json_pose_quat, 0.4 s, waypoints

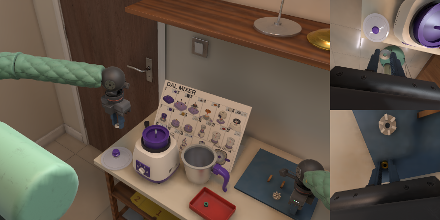R 844 -357 25, 0 0 -100, 100 1 0, 16. L 606 323 247, 0 0 -100, 4 -100 0, 26. Base. Camera -12 -413 1039, 62 50 -61, 63 -78 0
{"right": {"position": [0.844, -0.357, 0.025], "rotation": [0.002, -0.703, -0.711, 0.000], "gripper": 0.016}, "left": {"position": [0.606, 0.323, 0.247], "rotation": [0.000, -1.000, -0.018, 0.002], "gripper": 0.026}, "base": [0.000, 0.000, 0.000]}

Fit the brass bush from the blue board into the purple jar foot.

{"right": {"position": [0.844, -0.355, 0.038], "gripper": 0.000}, "left": {"position": [0.606, 0.322, 0.247], "gripper": 0.000}}
